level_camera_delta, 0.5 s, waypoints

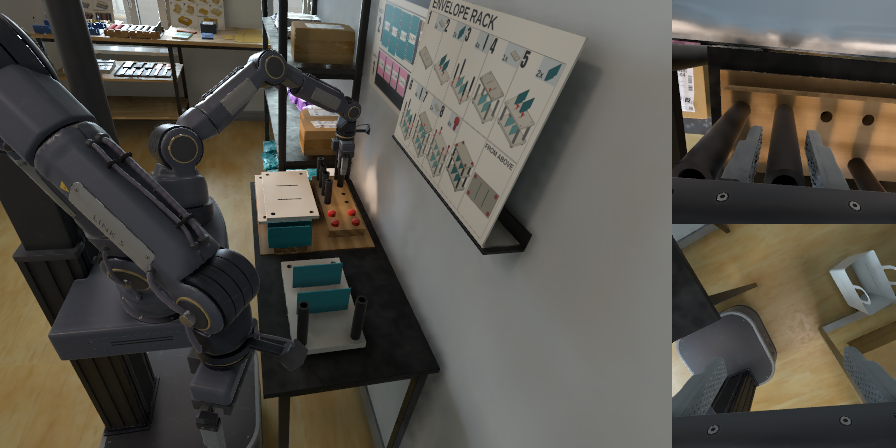R -99 530 287, 0 100 0, -14 0 -99, 110. L 80 663 1254, 0 100 0, 20 0 -98, 40. Base. Camera 772, 5 59 81, 100 -9 0

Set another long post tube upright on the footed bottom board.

R500500499 L500490500500499500460 B500500500
